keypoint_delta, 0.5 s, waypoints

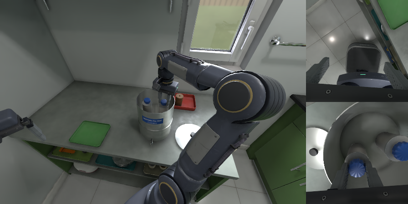R 58 417 466, 0 100 0, -90 0 44, 33. L -399 341 170, 0 100 0, 74 0 68, 110. Base. Head -43 42. Camera 653, 0 67 74, 100 0 0

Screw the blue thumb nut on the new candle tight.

R500501501479500490519500507 L500500500500500500500500500 B500500500
